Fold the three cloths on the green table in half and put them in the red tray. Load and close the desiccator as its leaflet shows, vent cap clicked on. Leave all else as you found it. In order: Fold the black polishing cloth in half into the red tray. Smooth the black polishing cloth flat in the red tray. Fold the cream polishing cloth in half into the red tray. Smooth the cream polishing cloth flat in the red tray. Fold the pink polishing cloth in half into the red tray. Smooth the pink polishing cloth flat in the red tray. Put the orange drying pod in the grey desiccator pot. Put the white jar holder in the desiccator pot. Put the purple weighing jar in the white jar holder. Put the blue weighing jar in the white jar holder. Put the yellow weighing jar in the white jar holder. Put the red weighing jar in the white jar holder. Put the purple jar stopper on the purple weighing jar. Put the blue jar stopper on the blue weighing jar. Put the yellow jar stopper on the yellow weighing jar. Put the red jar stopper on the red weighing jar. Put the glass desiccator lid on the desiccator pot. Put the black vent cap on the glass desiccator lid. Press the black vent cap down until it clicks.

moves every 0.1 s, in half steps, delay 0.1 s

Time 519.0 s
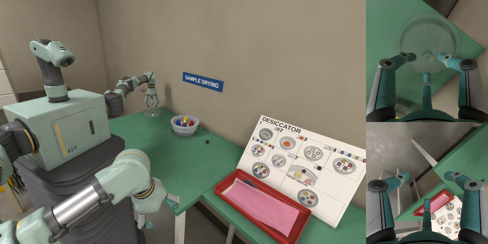C526 R485622345518592535544461581081t500452647i541524647m458524647e418583285 L439636606500600499482501598052t500534647i529483646m471483647e407580544

L497508499t500497499i497502499m504502499
L499510498t500492498i490506497m510506497
L499510498502500499500t500502501i503498502m496498501
L499512498e501518502
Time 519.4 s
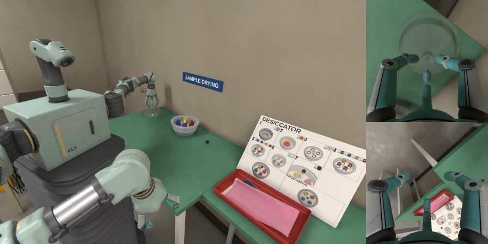C526 R485622345518592535544461581081t500452647i541524647m458524647e418583285 L439638606500600499482501598038t500528645i524487645m477487645e407581544

L497512499e503520501
L498512501m497498501
L498510501
L497512499
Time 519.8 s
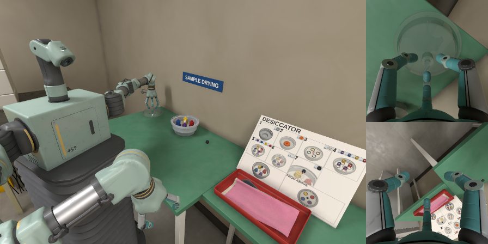C526 R485622345518592535544461581081t500452647i541524647m458524647e418583285 L440640607500600500482500598045t500530646i527485647m474485646e407584544

L499510498
L497512499
L497510499
L497510499
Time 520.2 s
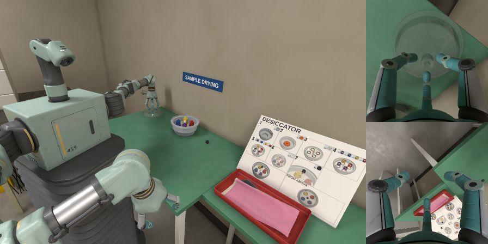C526 R485622345518592535544461581081t500452647i541524647m458524647e418583285 L440643607500600500482500598045t500530646i527485647m473484646e408586544

L499508498
hold
hold
hold
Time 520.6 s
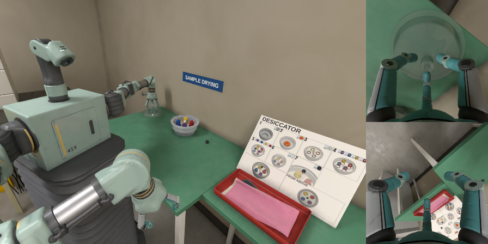C526 R485622345518592535544461581081t500452647i541524647m458524647e418583285 L440645607500600500482500598045t500530646i527485647m473484646e408587544

Lt500498500i498501500m502501500
Lt500496500i496502500m504502500
Lt500496500
Lt500496500i496502500m504502500
Lt500496500i496502500m504502500
Lt500496500i496502500m504502500
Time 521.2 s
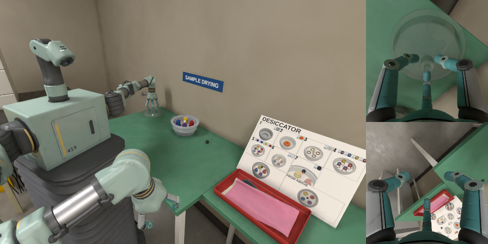C526 R485622345518592535544461581081t500452647i541524647m458524647e418583285 L440645607500600500482500598037t500526646i523487647m477486646e408587544

Lt500496500i496503500m504503500
Lt500496500i496503500m504503500
Lt500501500i496503500m504503500
Lt500501500i499500500m504502500
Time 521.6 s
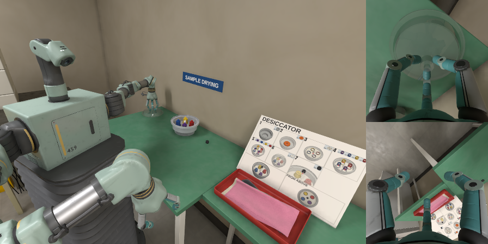C526 R485622345518592535544461581081t500452647i541524647m458524647e418583285 L440645607500600500482500598028t500522647i519489647m481489646e408587544

Lm504502500
Li500500499m504502500
Lt500498499i496502498m502501499
Lt500490496i486508493m511507493
Lt500484493i479512488m519511488
Li480512489m518510489
hold
